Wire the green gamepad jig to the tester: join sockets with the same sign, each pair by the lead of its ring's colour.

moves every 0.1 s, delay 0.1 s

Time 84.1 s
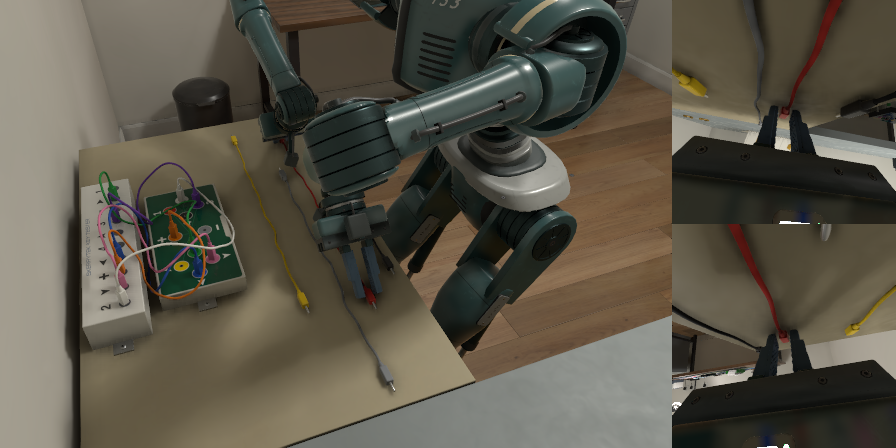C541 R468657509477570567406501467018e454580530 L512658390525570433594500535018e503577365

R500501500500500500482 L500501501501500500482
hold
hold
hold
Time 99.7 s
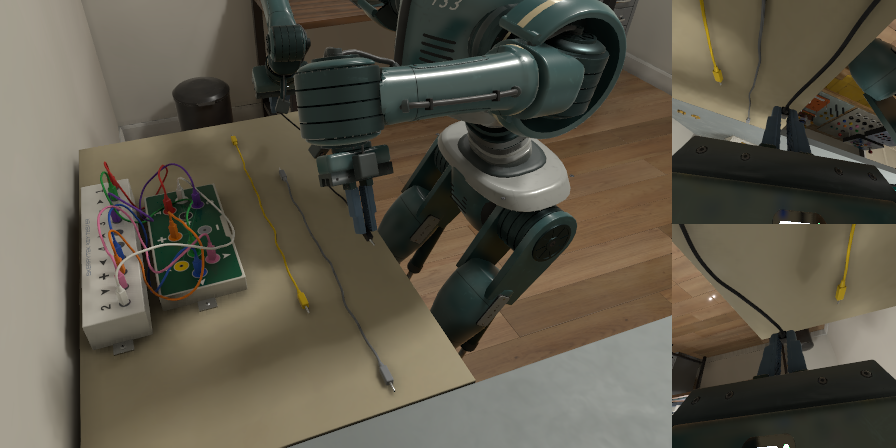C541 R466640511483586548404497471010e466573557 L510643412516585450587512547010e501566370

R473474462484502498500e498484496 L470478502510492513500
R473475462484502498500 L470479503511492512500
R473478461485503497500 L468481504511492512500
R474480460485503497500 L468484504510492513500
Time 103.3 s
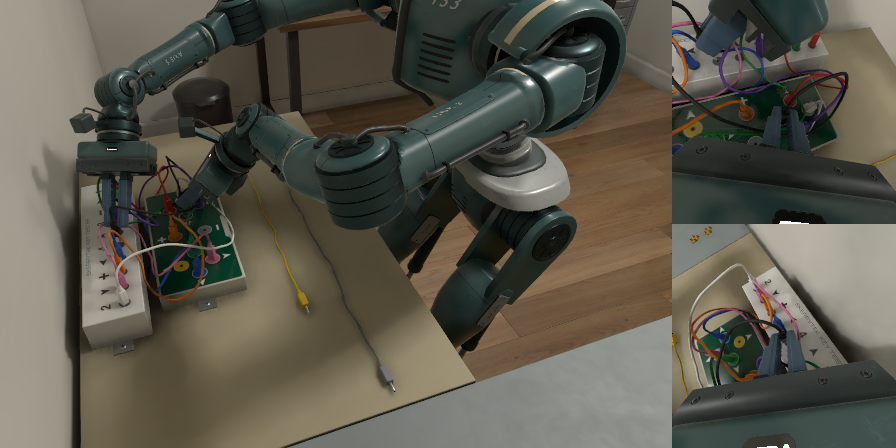C541 R414637408500571430400500499010e454593510 L433644433430570512517500599010e506585362

R504503500
R502502500
hold
hold
R497500499
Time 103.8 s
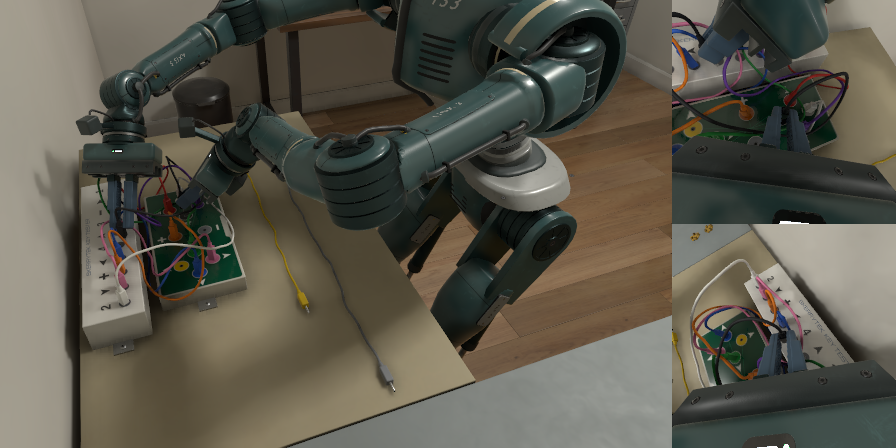C541 R415638408501571430400500499010e454593510 L433644433430570512517500599010e506585362

R493500499 L500501500
R494500499
R495501500 L500502500
R497501500 L500502500
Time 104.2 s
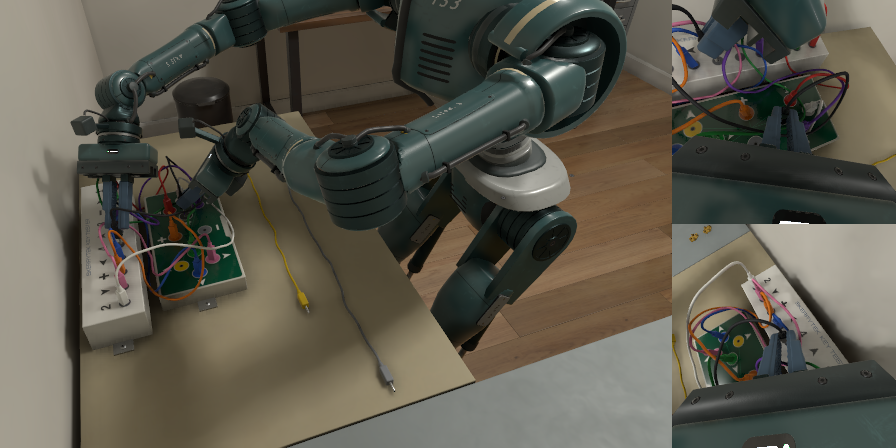C541 R413638408501571430400500499010e454594508 L433644433430570512517500599010e506586362

R499501500 L500503500
R500502500 L500504500
R500504500 L500504500
R500506501 L500505500
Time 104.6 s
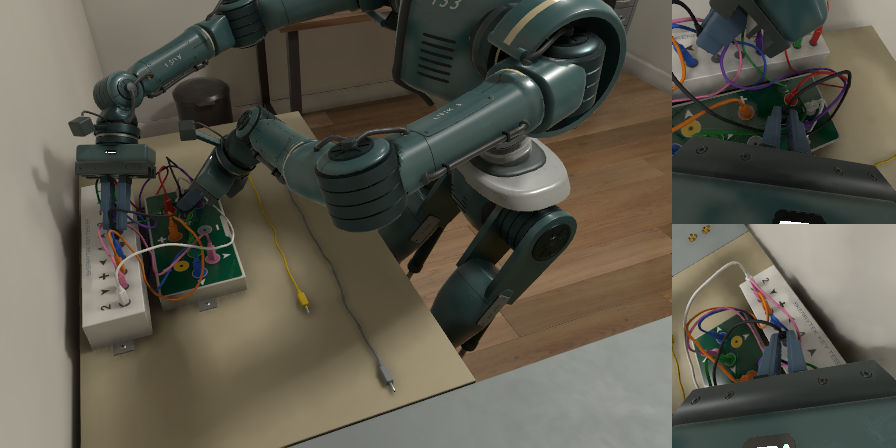C541 R412639408501571430400500499010e455594508 L433645433430570512517500599010e506587363

R500506501 L500506500
L500505499
hold
L500504499
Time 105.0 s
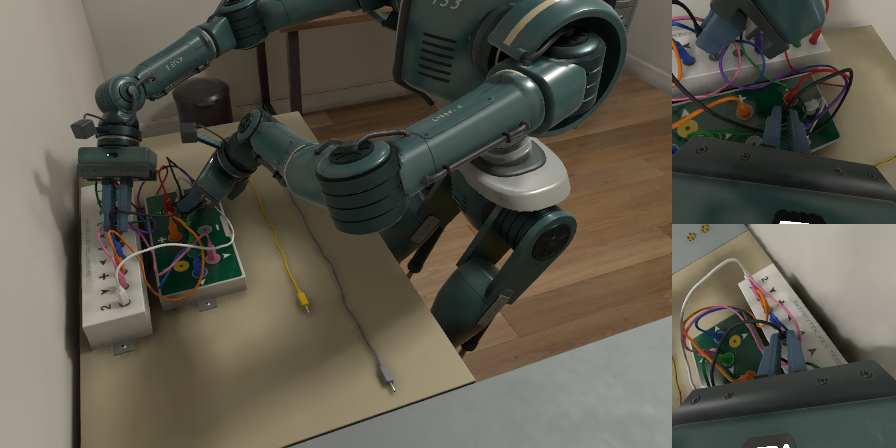C541 R412639408500571429400500499010e455595508 L433646433430570513517500598010e506588363

hold
R500505501 L501505499
R500509501 L501509499499499498500
R500515502502500499500 L501515499
R500518502503500499500 L502518499499500497500
R500521503504500499500 L503520498499500496500
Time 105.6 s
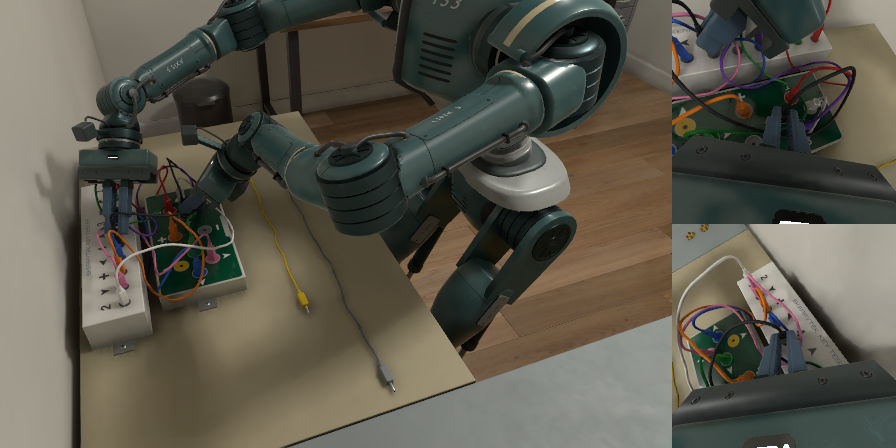C541 R412641408500570429400500499010e455595508 L433647433429570512517500599010e506589363

R500523503 L503523498
R500522504 L503521498500500494500
L503522498
R500521503505499498500 L503521498499500494500e498501503
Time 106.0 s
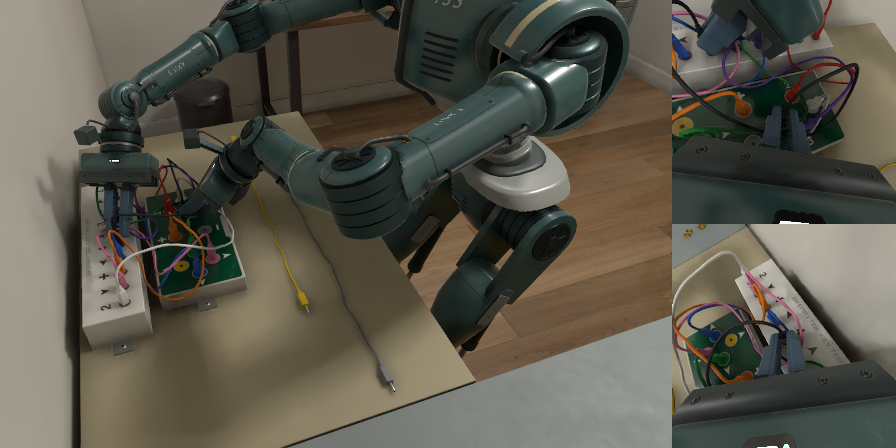C541 R412642408499570428400499500010e455596507 L433649433429569512517500599010e506590363

R500516502505499498500 L502517498499500495500
R500511502503500499500 L501511499499500496500
R500505501502500499500 L500505499499500497500
R500499500 L499499499500500498500
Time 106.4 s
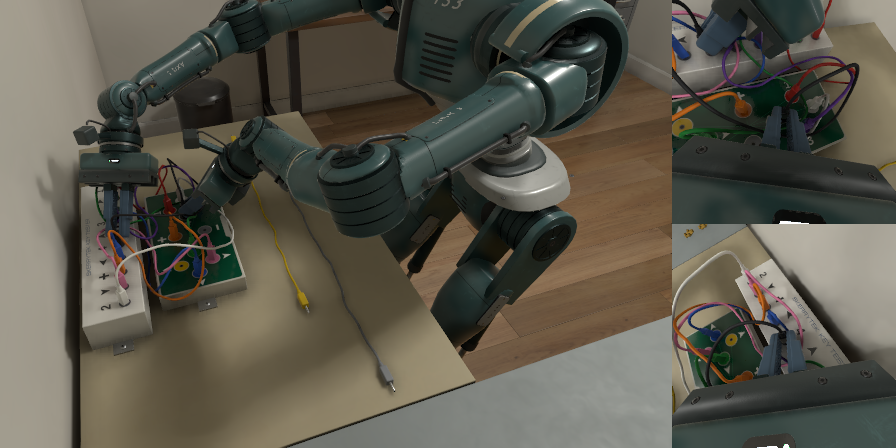C541 R412642408500570429400499499010e455596508 L433649433429570512517500598010e506589363

R500498499501500499500 L499498499
hold
hold
hold
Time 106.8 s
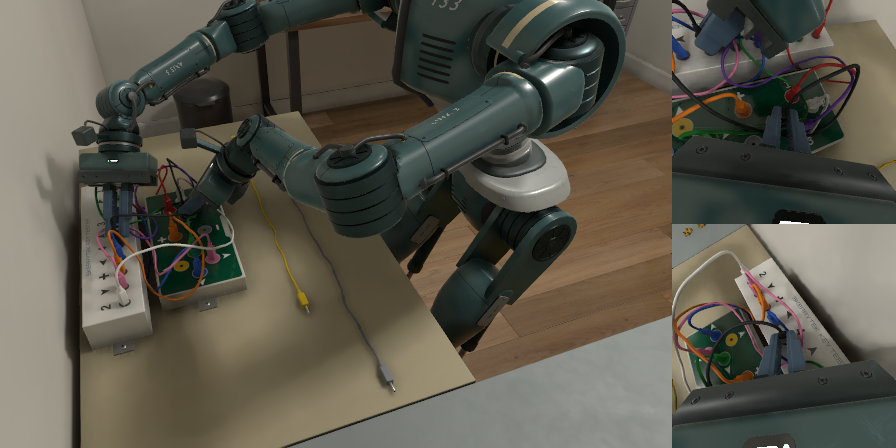C541 R412642407501571430400500499010e455596507 L433649433431571513517500598010e506589363

R500499500499500500510 L500499499500499501510
R500499500499500500508 L500500499500499501508
hold
hold
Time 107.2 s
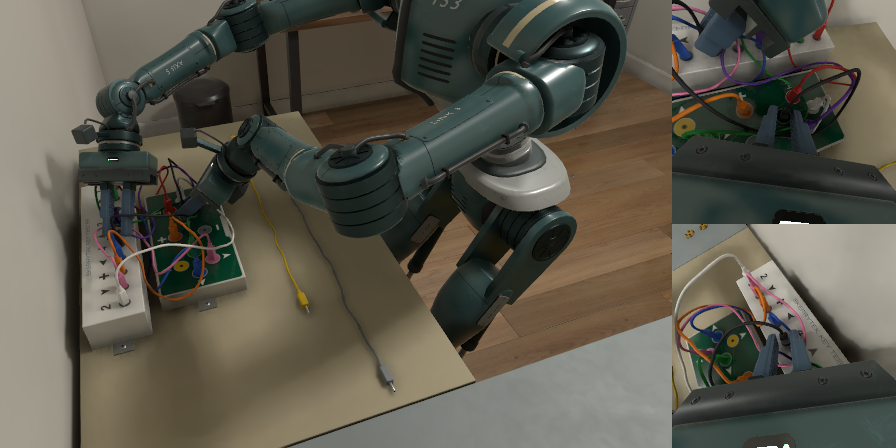C541 R412641407501571429400500499018e455596507 L433648433430570512516500599020e506589363

hold
hold
hold
hold
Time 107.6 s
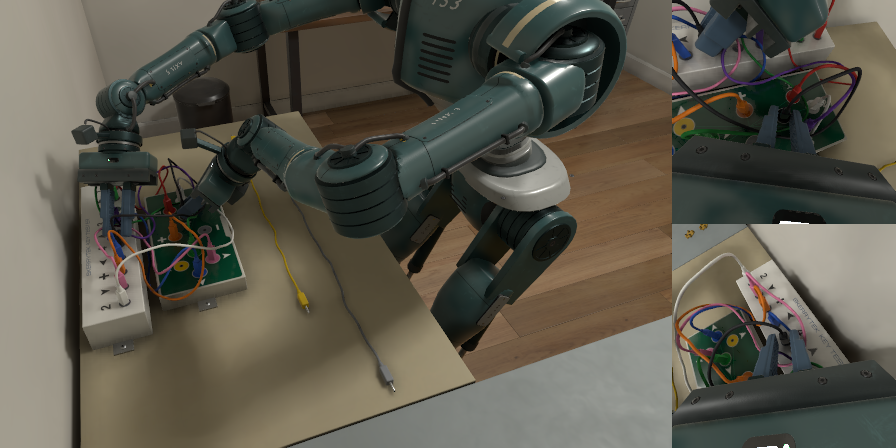C541 R412642407501571429400500499018e455596507 L433648433430570512517500599018e506589363

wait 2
R500492506 L506491499
R500482513501500500500 L513481497499501499500
R504477518504499500500 L518477492497502497500e505478488
R511477519507498501500 L522478487495504494500e508471484
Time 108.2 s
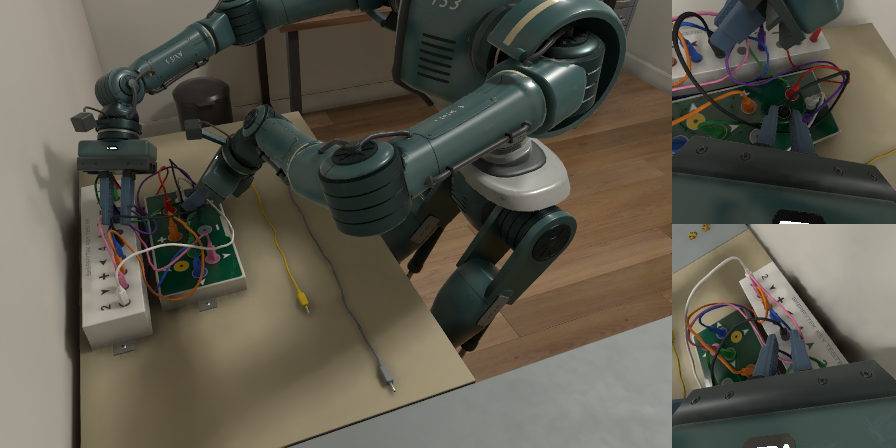C541 R413635412501573431400500499018e454592513 L438642432431572512518501598018e508584360

R516480519511498502500 L525481480493506490500e510469484
R520483520514497502500 L527484475491507488500
R521485520516497502500 L528485474490508487500
R521485520516497503500 L528485474489508487500
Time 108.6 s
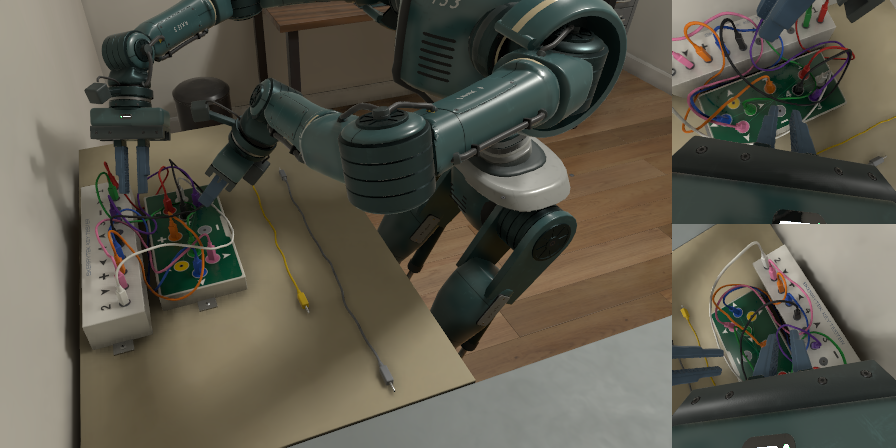C541 R421628421500585447400497495018e452581519 L449634422445583508529510595018e513571352

R522485520516497503500 L527485473489508487500
R522486520516497502500 L527485473489508487500e516474489
R521487521516497502500e501475501 L528486473490508486500
R522488522516497502500 L529488472490508486500
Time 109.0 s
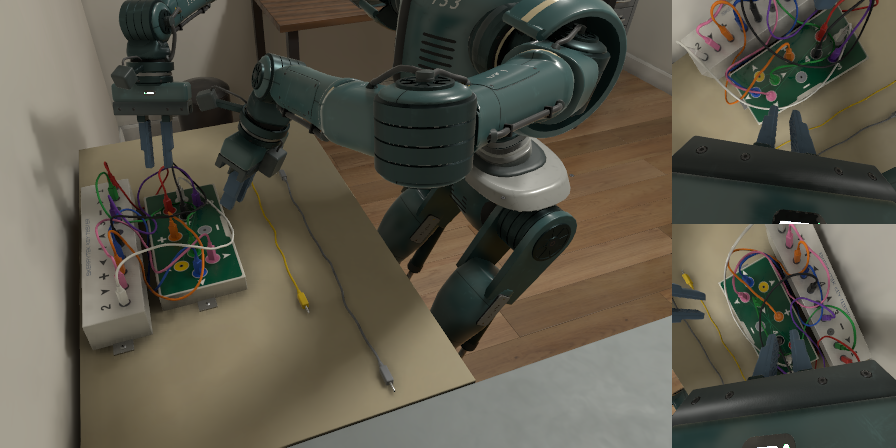C541 R431621431498595469401494490018e452570520 L462628410463593499543518588018e520560347

R522490521516497502500 L529490471489509487500
R522494521515497502500 L528493471489509487500
R522497522515497502500 L528495471489508487500
R522499522516497502500 L529497471489508487500
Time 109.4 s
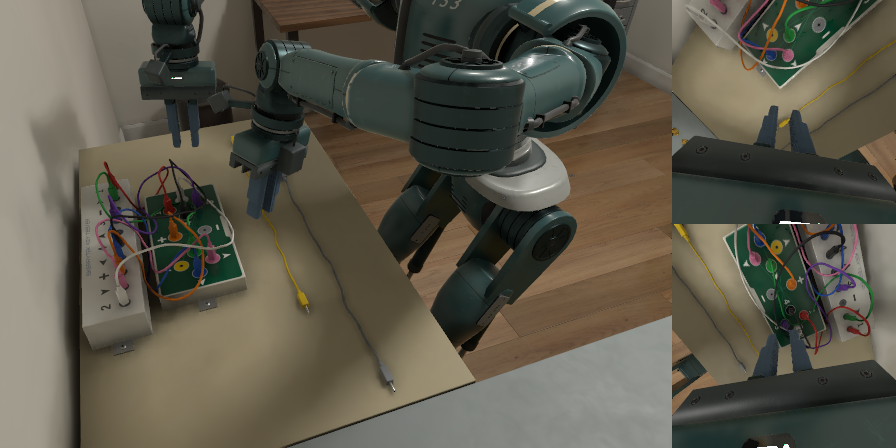C541 R439618439495599489401493485018e453564520 L473624399478597489557522580018e526556344

R523502522516497502500 L530500471489508487500
R524505521516497503500 L529503470490508487500e512496494
R524509523516497503500 L529506470490508487500e512497494
R524512523516497502500 L530509469489508487500e511500494
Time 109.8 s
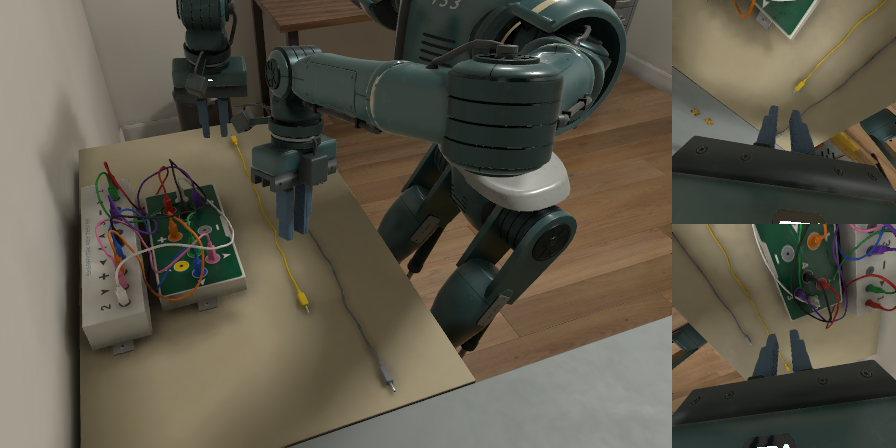C541 R451620451489598516403493478018e454559517 L487625384497596473572521567018e533554340

R524516523516497502500 L531512469489508487500e510503494
R524518523516497502500 L530514469489508487500e510506492
R525520523515497502500 L530516468490508487500e510506493
R525521524515497502500 L531517468490508487500
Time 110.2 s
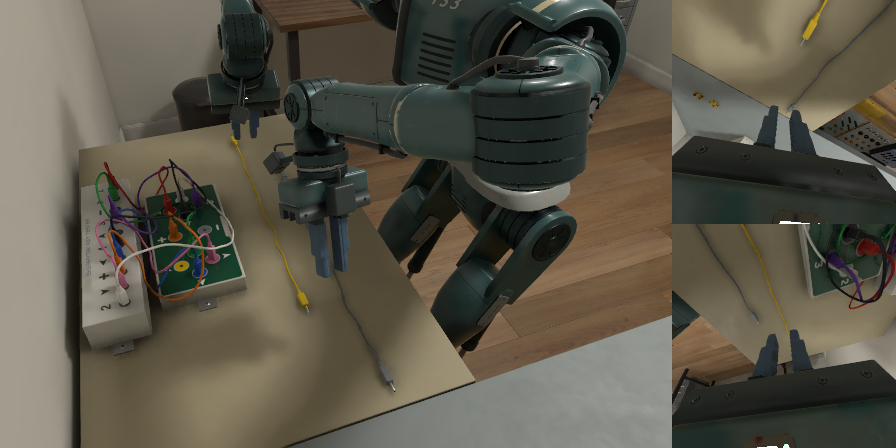C541 R461628461485591538404495473018e453560511 L501631370511590458583515554018e538556337

R524521523516497502500e502498476 L530516469489508488500
R522522521516497503500e503497471 L528518470489508488500
R519526518515498503500e502509471 L524523474490508488500
R514531515514498502500 L518528482490507488500
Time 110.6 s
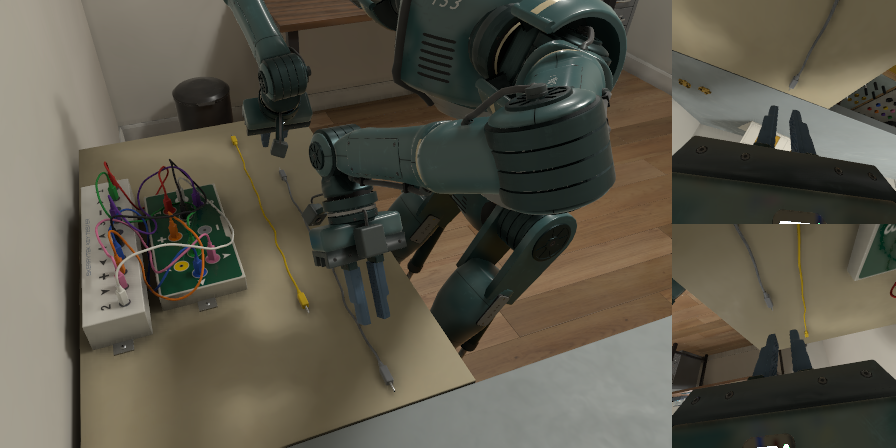C541 R471639470479579558405498468018e454562500 L513640357521579442591507541018e540561335

R507529509511498501500 L509527490492506491500
R502524503508498501500 L502523496495504494500
R500513500504499501500 L500513500497502497500
R500504500
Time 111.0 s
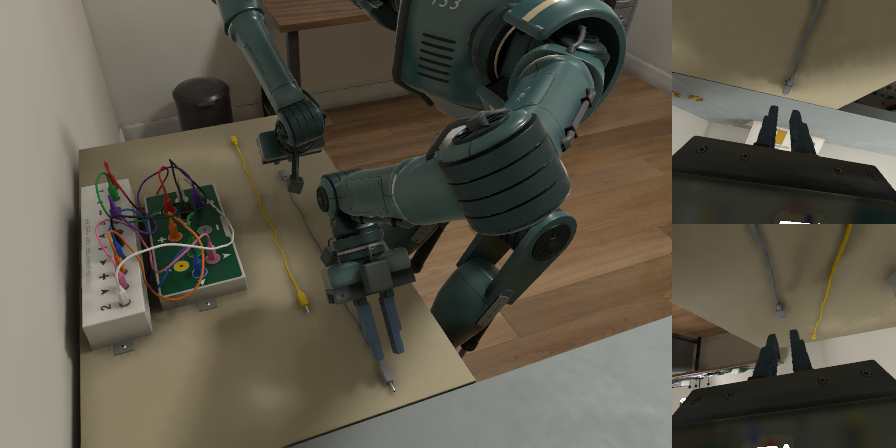C541 R472648473476570567406500465018e455570491 L516650354525571434594500535018e533566338

hold
L500500500
R500501500 L500501500
R500505500500501500500 L499505500
R499510500 L499511499500501500500
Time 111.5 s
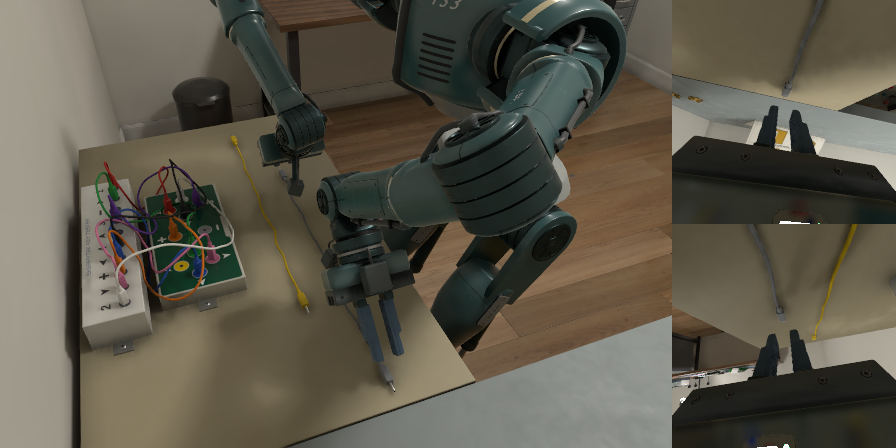C541 R472649473476571567406500466018e455571491 L516650354524571434594501535018e532567338

R499514500500501500500 L499515499
R499516500 L499516500
R500514500 L500514500
R500510500 L500510500
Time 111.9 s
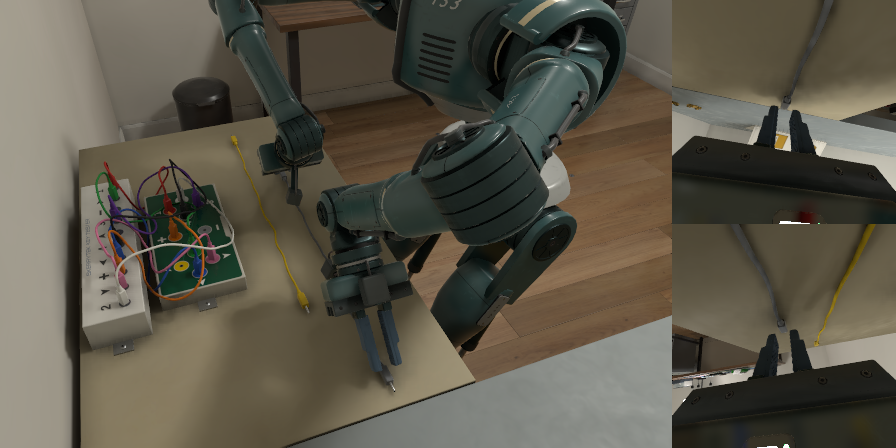C541 R472655473477570567406500467018e455575490 L515656354524571433594501534018e530571339

R500506500 L500506500e503508497
R500503500 L500503500e505510497
hold
hold
